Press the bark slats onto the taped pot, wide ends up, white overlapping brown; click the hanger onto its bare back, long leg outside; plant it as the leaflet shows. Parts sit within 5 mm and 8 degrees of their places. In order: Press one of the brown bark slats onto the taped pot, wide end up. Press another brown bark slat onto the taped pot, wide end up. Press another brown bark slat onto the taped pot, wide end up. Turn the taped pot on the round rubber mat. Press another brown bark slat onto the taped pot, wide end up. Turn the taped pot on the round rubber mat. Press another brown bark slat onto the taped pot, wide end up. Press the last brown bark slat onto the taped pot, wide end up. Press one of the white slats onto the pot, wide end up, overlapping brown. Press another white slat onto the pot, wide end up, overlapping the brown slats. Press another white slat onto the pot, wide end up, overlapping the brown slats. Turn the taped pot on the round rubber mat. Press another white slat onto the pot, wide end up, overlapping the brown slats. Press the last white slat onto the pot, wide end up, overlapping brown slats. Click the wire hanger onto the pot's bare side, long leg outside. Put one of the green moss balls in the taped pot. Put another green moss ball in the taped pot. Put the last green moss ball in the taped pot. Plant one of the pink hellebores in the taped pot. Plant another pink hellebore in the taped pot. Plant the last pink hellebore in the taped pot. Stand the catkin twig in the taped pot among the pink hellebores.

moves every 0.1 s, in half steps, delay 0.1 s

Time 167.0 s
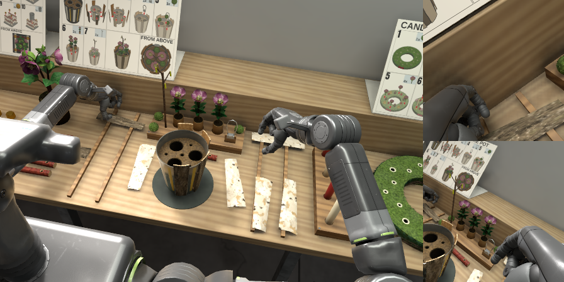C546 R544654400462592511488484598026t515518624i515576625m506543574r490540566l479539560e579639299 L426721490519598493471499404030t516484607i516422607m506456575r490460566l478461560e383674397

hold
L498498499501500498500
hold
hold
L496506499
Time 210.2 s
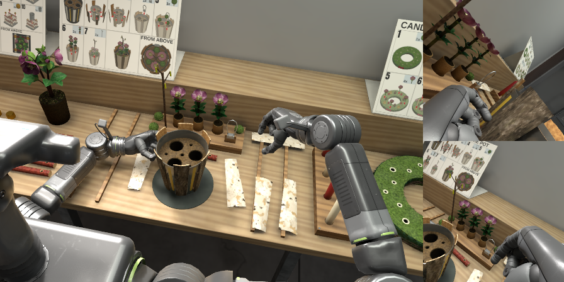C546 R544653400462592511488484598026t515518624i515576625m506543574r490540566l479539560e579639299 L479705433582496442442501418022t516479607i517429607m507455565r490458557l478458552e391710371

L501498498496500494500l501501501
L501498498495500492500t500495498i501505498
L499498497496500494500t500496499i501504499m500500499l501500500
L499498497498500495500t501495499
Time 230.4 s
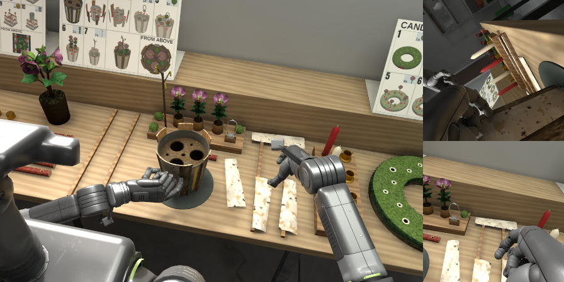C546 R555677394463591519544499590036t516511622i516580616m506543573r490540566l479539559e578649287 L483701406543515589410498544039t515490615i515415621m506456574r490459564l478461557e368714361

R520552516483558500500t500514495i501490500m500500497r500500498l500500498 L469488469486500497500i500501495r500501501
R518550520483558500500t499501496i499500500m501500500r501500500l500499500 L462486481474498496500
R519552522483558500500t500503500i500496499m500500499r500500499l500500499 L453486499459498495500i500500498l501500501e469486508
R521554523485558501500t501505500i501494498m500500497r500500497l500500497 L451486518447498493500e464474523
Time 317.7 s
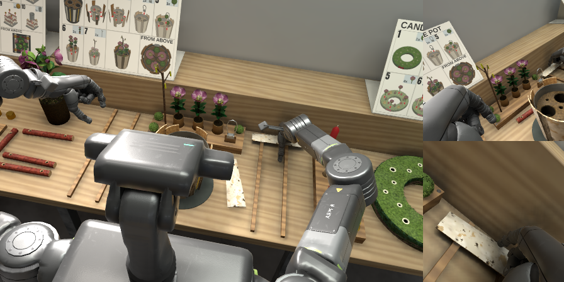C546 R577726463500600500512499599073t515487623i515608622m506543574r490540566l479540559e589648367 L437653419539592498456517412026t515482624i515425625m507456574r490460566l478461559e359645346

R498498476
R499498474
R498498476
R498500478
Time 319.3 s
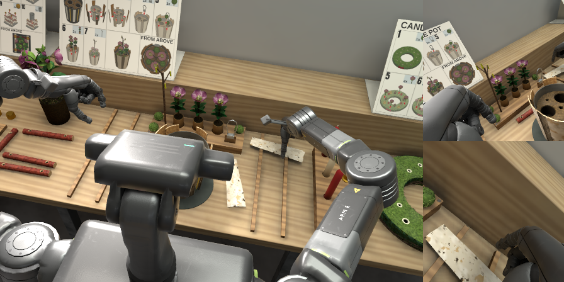C546 R576715458500600500512500599071t515488623i516604624m506543574r490540566l479540559e595641363 L437653419539592498456517412026t515482624i515425625m507456574r490460566l478461559e359646346

hold
R503500499
R505500498
hold
R503498497
hold
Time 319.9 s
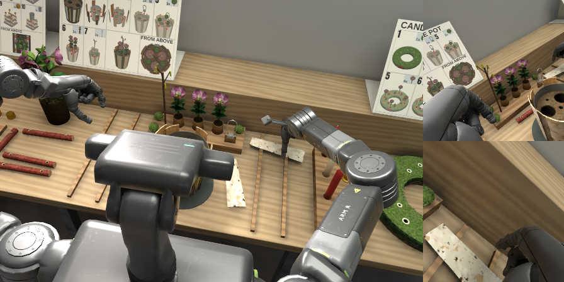C546 R577716458500600500512500599071t515488623i516604624m506543574r490540566l479540559e595641363 L437653419539592498456517412026t515482624i515425625m507456574r490460566l478461559e359646346

hold
R503498499499502502500t499505501i499495501
R503500499501504503500t499510501i499490501
R503502499500506504500t500511501i500488500
R503504499502506507500t500511500i500492499
R502504501503508510500t500511495i500492491
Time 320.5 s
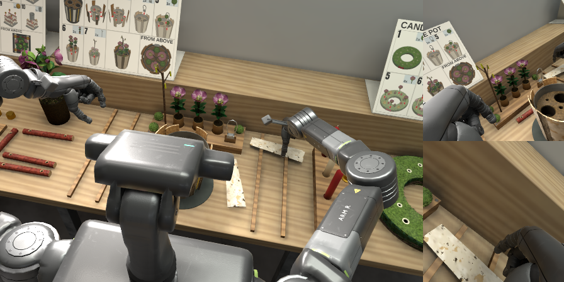C546 R577716459499600500514500599057t515497624i515593626m506543574r490540566l479540559e595641363 L437653419539592498456517412026t515482624i515425625m507456574r490460566l478461559e359646346

R504506501503510510500t500511491i500494493
R504506501503510510500t500505493i500496492
R504506501503510510500t500502495i500498496
R504506501503510510500t500501499i500498499r500500499
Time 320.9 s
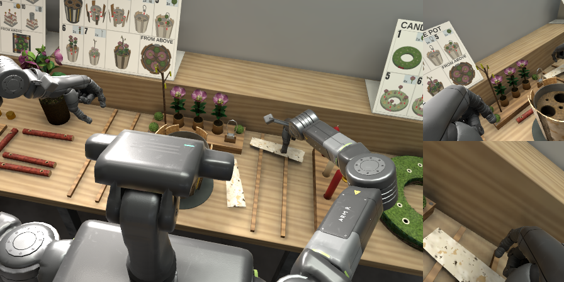C546 R577718459492600502520500598039t515510617i515584618m506543574r490540566l479540559e596643363 L437653419539592498456517412026t515482624i515425625m507456574r490460566l478461559e359646346

R504506501501510509500t500501499i499499499r500501500
R501506503503510510500t498501498r500501500
R501506503503510510500t500500498i500501499r500500501
R504506501503510510500
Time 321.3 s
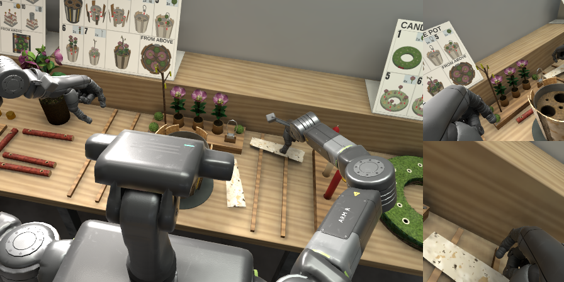C546 R577719460486599504527500596037t515510615i515583616m506543574r490541566l479540559e596645363 L437653419539592498456517412026t515482624i515425625m507456574r490460566l478461559e359646346

R504504500502508507500
R503502499502506505500
R502500501501504503500
hold
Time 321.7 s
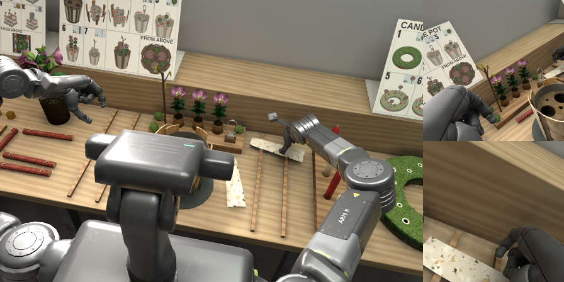C546 R577720461481598506532500595038t515510614i515584615m506543574r490540567l479540559e596646362 L437653419539592498456517412026t515482624i515425625m507456574r490460566l478461559e359646346

R501498498
hold
hold
hold
R501506498
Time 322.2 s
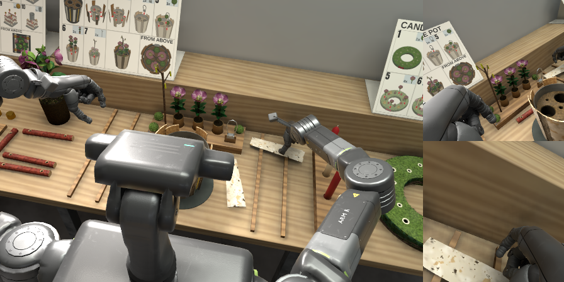C546 R577721461481598506533500594038t515510614i515584615m506543574r490540567l479540559e596646363 L437653419539592498456517412026t515482624i515425625m507456574r490460566l478461559e359646346

R500514500
R500524500501500503500
R500528500
R501530498
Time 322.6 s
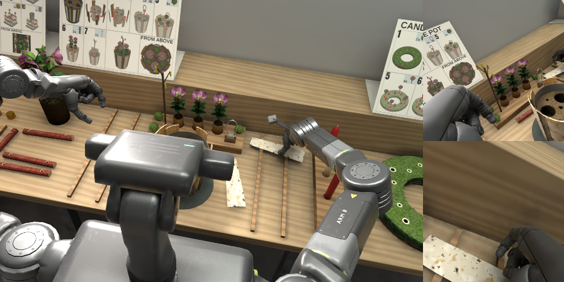C546 R577724461480598507533500594038t515510614i515584615m506543574r490540567l479540559e595648363 L437653419539592498456517412026t515482624i515425625m507456574r490460566l478461559e359646346

R498524499
R499516497
R501510498
hold
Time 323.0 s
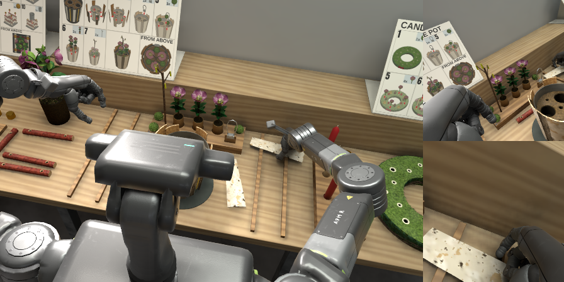C546 R577729461480598507533500594038t515510614i515584615m506543574r490540567l479540559e594651364 L437653419539592498456517412026t515482624i515425625m507456574r490460566l478461559e359646346

hold
hold
Rt501505493i501494492
Rt502511492i502489492
Rt501511494i501489494
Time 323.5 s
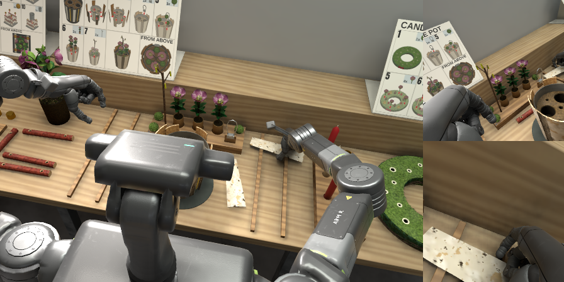C546 R577730461480598507533500594033t516513611i516580611m506543574r490540567l479540559e594652364 L437653419539592498456517412026t515482624i515425625m507456574r490460566l478461559e359646346

Rt500501500i500500499r500500499
Rt499502501i500498499m500500499r500500498l500500499
Rt499503500i500497498m500500497r500500497l500500497
R503496497t500503498i500496498r500500497
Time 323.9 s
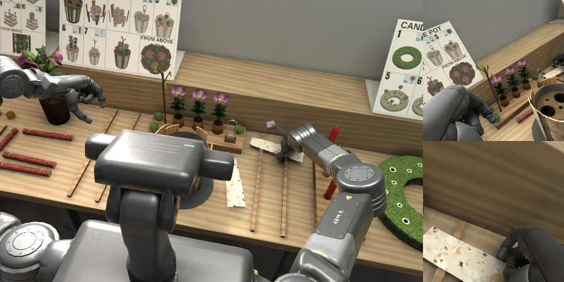C546 R577729461480598507533500594028t516517609i516576608m507543573r490540565l479540559e594652364 L437653419539592498456517412026t515482624i515425625m507456574r490460566l478461559e359646346

R503494497t501504497m500500497r500500497
R501486498t501505498i501495499m500500497r500500497l500500498
R501478498t501507498i501493499m500500497r500500497l501501498
R501466498t500507498i501492498m500500497r500500497l501501498
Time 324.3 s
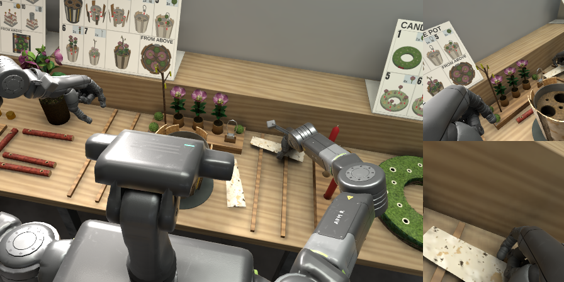C546 R577728461480598507533500594028t517517607i516577608m507543569r490540562l478540556e594651364 L437653419539592498456516412026t515482624i515425625m507456574r490460566l478461559e359646346

R501456498t500508498i501491498m500500497l500501498
R501454498t500509498m500500497r500501498l500500498
R501462496
R501476496i502490497m500501498r500501498l500501498
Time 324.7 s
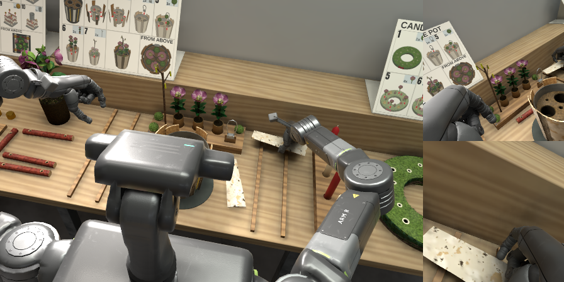C546 R577720461480598507533500594027t517517607i516577608m507543566r490541559l479541553e596647363 L437653419539592498456517412026t515482624i515425625m507456574r490460566l478461559e359646346

hold
hold
R501498498m500501498r499501499
hold
R500496496
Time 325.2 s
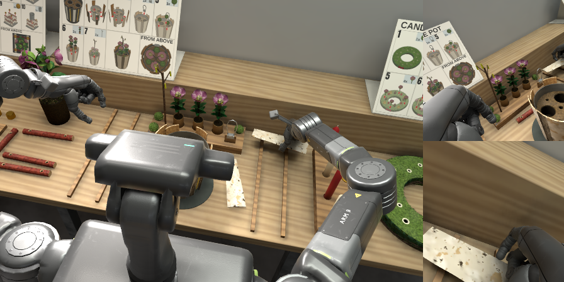C546 R577718461480598507533500594028t517517607i517577608m507545563r490542557l478542552e596645362 L437653419539592498456516412026t515482624i515425625m507456574r490460566l478461559e359646346

R496492488497506503500r500501499l500500499
R494486476491512507500
R486478458484520515500
R483468444475526520500
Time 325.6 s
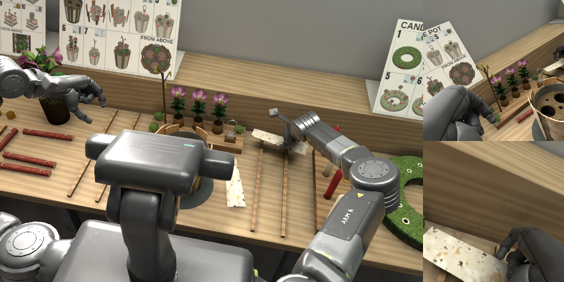C546 R576717458477597504538505592028t517517607i517577608m507545562r490543556l478542551e597644361 L437653419539592498456517412026t515482624i515425625m507456574r490460566l478461559e359646346

R479464436469532525500e515464484
R475462437464536527500 Le498496499
R474464439461538528500
R473462443461538528500
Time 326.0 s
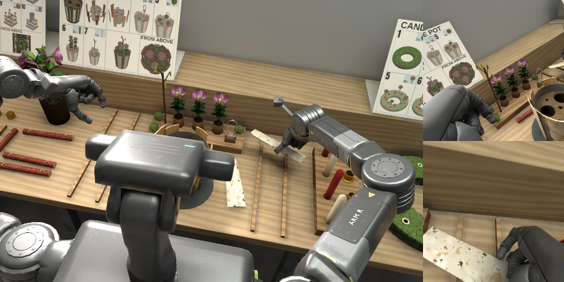C546 R570710446460591491555532577028t517517607i517576608m507545562r490543556l478542551e600637358 L437653418539592498456517412026t515482624i515425625m507456574r490460566l478461559e359646346

R472466444460536527500
R472466449458536527500
R471468453457536529500
R470470456458534527500
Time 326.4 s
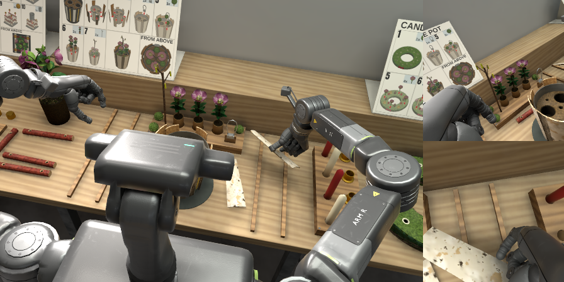C546 R564703435440578481563561548028t517517607i517576608m507545562r490543556l478542551e601634357 L437653419539592498456516412026t515482624i515425625m507456574r490460566l478461559e359645346

R469472458458534527500
R468472460456534526500
R467476464457536524500
R466478466455536523500
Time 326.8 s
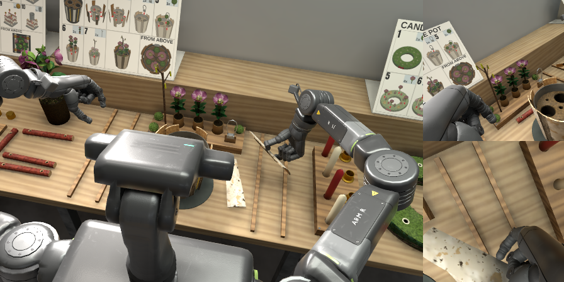C546 R557697427423559477558581512028t517517607i517576608m507545562r490543556l478542551e600635358 L437653419539592498456517412026t515482624i515425625m507456574r490460566l478461559e359645346

R465480468457534524500
R465484469457534524500
R464488471457536522500
R462490471456536520500e502512501
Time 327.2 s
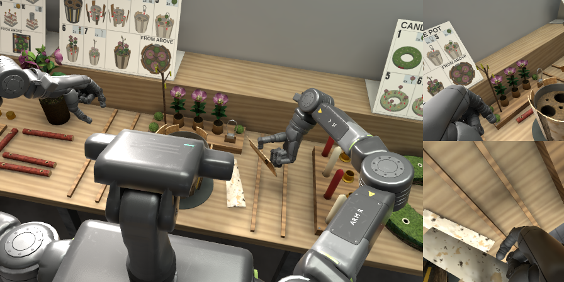C546 R549693421410540484543586473028t517517607i517576608m507545562r490543556l478542551e599637359 L437653419539592498456517412026t515482624i515425625m507456574r490460566l478461559e359645346

R460492470455536522500e507510494
R461494472458536520500e512518490
R461498472458536520500e519526484
R459500472458538520500e521526484 Le498496499
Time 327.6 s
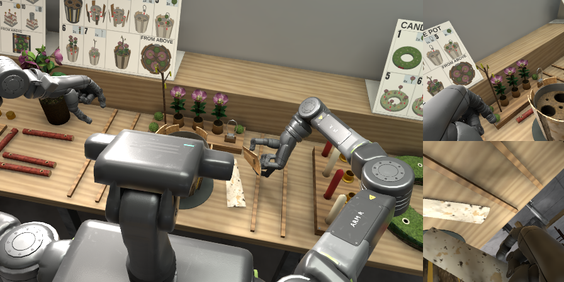C546 R540691416403524499520577440028t517517607i517576608m507545562r490543556l478542551e601640358 L437653419539592498456516412026t515482624i515425625m507456574r490460566l478461559e359645346

R459504474458538520500e520520482
R457504473458538520500e520520480
R457510473459538519500
R456512475459540519500
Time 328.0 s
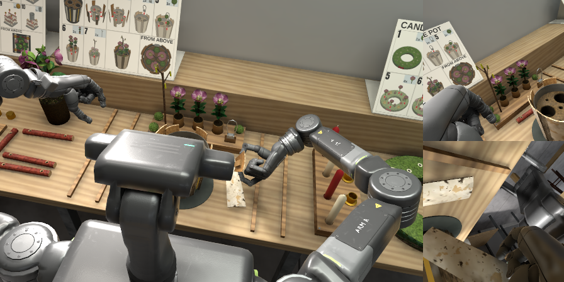C546 R531692412403513519491556418028t517517607i517576608m507545562r490543556l478542551e605644355 L437653419539592498456516412026t515482624i515425625m507456574r490460566l478461559e359644345

R456512475459540517500
R456514475459540517500
R456514475461540517500
R455516477463542518500
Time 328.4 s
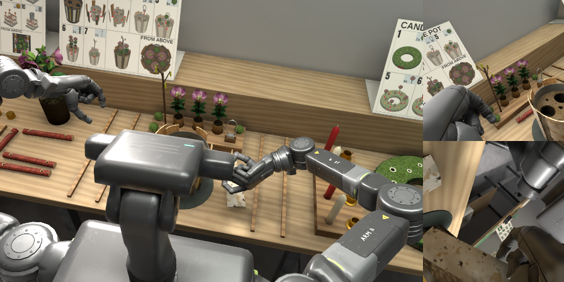C546 R522695409410512543462528412028t517517607i517576608m507545562r490543556l478542551e609649349 L437653418539592498456517412026t515482624i515425625m507456574r490460566l478461559e359645345

R456518481466538517500
R459522489472530513500
R464524499482520508500
R470522506492512505500
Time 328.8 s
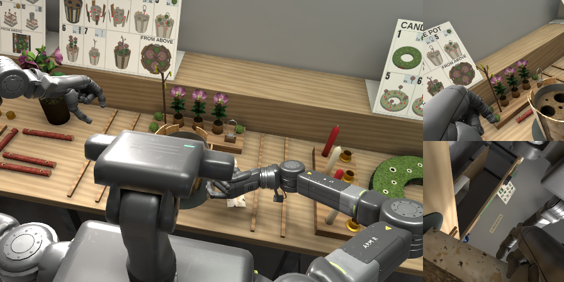C546 R514699406422515560440504420028t517517607i517576608m507545562r490543556l478542551e612656345 L437653418539592498456517412026t515482624i515425625m507456574r490460566l478461559e359645345

R479518509497506503500
R488512508
hold
hold
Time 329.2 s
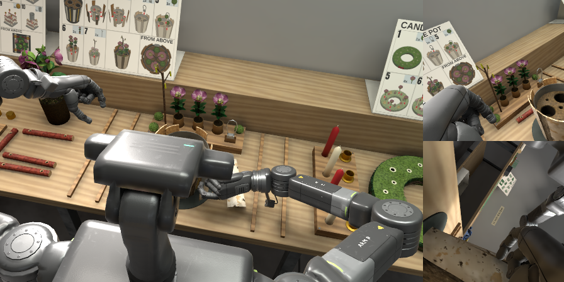C546 R510702408424515563436501423028t517517607i517576608m507545562r490543556l478542551e610660347 L437653419539592498456517412026t515482624i515425625m507456574r490460566l478461559e359645345

hold
R498500499
R495502502
R491506507t499509498i501490496e491498512
R490506509
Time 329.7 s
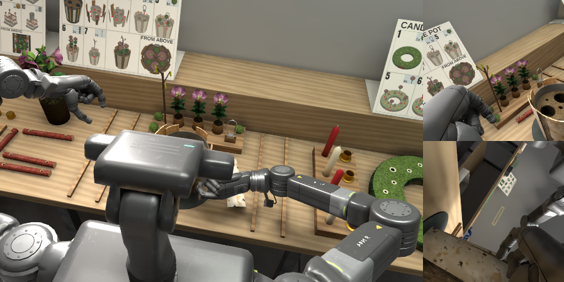C546 R509703409424515563437501423028t517517607i517576608m507545562r490543556l478542551e609660347 L437653418539592498456517412026t515482624i515425625m507456574r490460566l478461559e359645345

R488504510
R490502509
R491500507
R493500506
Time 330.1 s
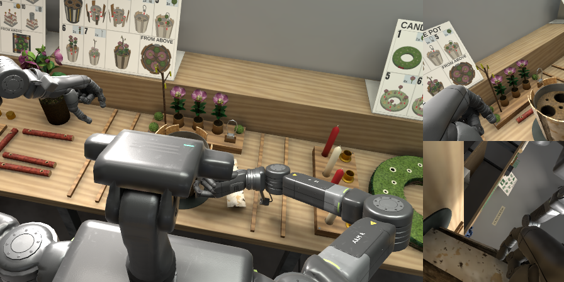C546 R507704411424515563437501423029t516517608i516576608m507545562r490543556l478542551e607661350 L437653419539592498456517412026t515482624i515425625m507456574r490460566l478461559e359645345

hold
R497498501
R497498501501500503500
R497498501504500506500 L501498498
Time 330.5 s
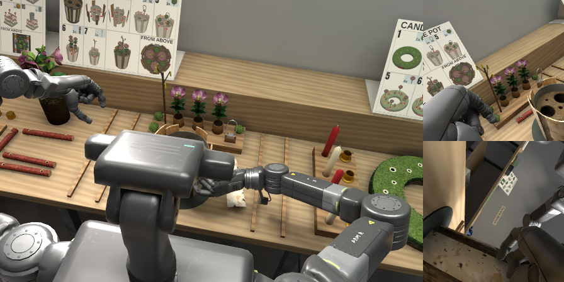C546 R506704412424515563436501423029t516517607i516576608m507545562r490543556l478542551e606661351 L437653418539592498456517412026t515482624i515425625m507456574r490460566l478461559e359645345

R497500501506500507500
R497500501506500507500
R497498501
hold
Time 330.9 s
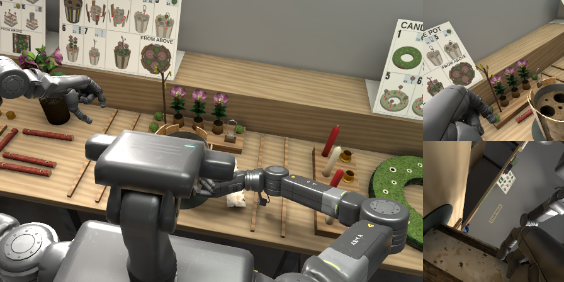C546 R506704412423510563436501423029t516517607i516576607m507545562r490543556l478542551e606664350 L437653418539592498456517412026t515482624i515425625m507456574r490460566l478461559e359645345

hold
R500498500t500505499i501496499
R501498498t499500500i500499500
R501496498t500501500
R501494498
R501490498t500501500
R501490498
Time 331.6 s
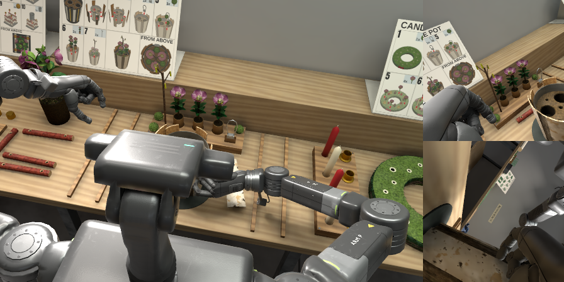C546 R506704412423509563436501423029t517517608i516576608m507545562r490543556l478542551e606664350 L437653418539592498456517412026t515482624i515425625m507456574r490460566l478461559e359645345

R501492498
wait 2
Rt498502500
hold
Rt497495504i499505505
Rt497492508i499506508m500499505r500500503l501499504
